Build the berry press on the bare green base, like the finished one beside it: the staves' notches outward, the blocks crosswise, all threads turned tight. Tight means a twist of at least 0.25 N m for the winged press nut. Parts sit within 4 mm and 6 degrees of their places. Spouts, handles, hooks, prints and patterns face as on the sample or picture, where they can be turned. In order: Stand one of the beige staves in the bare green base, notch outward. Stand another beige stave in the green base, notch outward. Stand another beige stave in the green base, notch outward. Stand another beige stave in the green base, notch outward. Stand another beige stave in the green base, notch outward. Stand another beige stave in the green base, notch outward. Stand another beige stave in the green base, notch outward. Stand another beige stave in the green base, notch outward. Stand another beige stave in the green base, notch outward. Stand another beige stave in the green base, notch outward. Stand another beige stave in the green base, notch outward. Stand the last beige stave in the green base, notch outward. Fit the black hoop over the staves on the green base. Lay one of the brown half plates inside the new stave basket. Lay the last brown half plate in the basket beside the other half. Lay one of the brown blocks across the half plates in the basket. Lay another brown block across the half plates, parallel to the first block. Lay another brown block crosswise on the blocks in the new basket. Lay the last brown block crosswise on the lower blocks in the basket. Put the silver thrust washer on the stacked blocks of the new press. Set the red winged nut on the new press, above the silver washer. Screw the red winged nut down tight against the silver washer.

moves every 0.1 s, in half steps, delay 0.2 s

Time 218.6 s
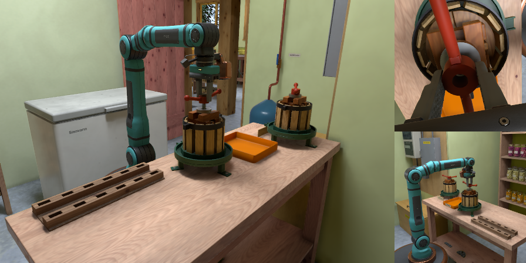C519 R508560506500600500440500580038

R498502500500638500500
R498502500500638500500
R498500500500638500500
R498500502500638500500
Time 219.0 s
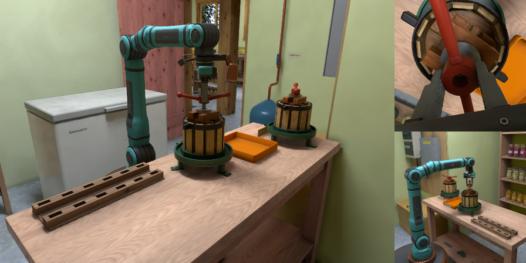C519 R508560506500600500513500599038

R498502502500638500500
R498502502500638500500
R497502503500636500500
R497500503500636500500
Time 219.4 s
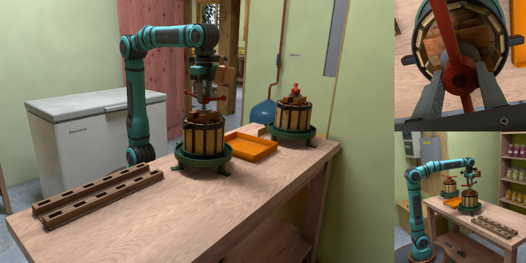C519 R508560506500600500579500561038

R498500502500632500500
R498500502500616500500
R498504502500592500514
R498502502500558500500
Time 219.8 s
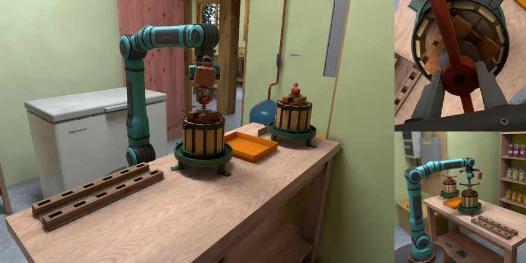C519 R507560506500600500599500490038

R498502502
hold
R497494503
R498484502
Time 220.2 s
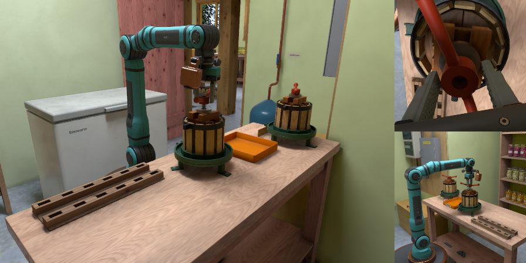C519 R508561506500600500591500458052

R498470502
R498456502
R500450500
R511452493
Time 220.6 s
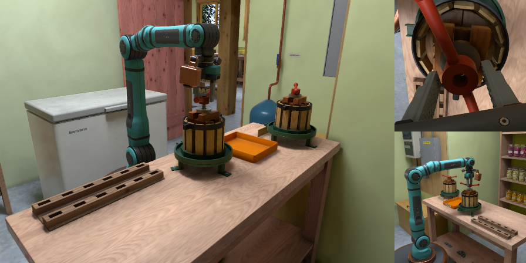C519 R508558506500600500591500458052

R521460485500500500460
R534474478500500500460
R539486475500500500460
R541500474
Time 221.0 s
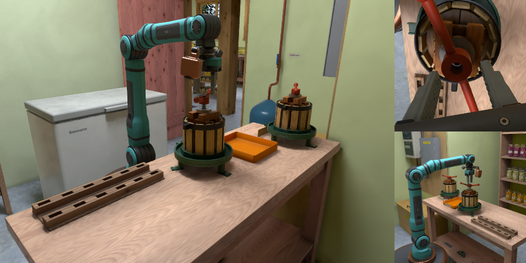C519 R510551504500600500591500458029

R539510475
R529526481
R518538490
R507542496
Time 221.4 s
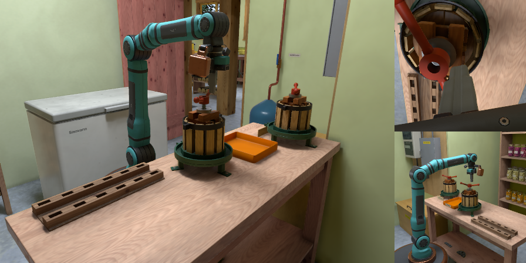C519 R516551500499600500591501458000

R502538502
R498526502
R498512502
hold
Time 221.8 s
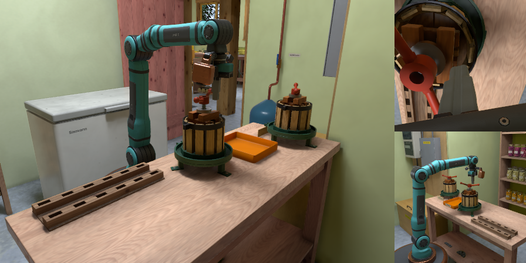C519 R518558499499600500591500458000

hold
hold
R480496486
R460496470
R443496464
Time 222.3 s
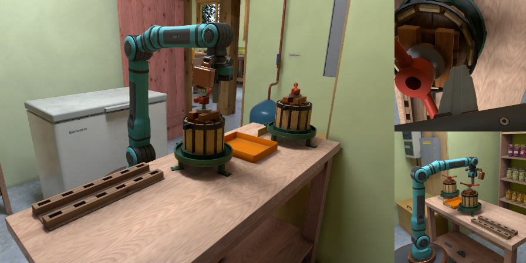C519 R518560499500600500591500458000

R432498472
R430498489
R428498506
R426496527
